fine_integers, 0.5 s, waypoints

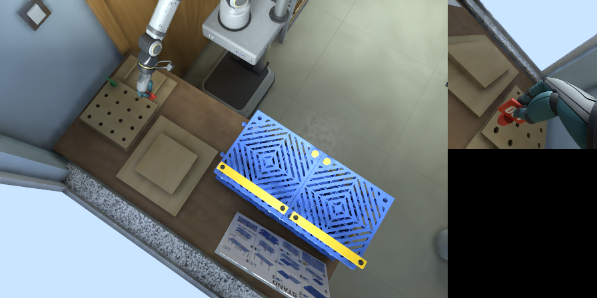R 570 -71 200, 1 0 -100, 100 2 1, 0, tips 11 34 104, 18 44 105, 3 47 106. Base. Camera 788 444 1264, -18 -13 -98, -56 83 -1
57005,-7113,19987,21928,22414,109,0,1058,3415,10409,1818,4374,10525,302,4696,10579,0,0,0

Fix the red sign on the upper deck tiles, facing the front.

50569,10768,28641,21946,22090,471,0,2060,6914,8210,1495,2003,9117,396,3244,9756,1,-2,0
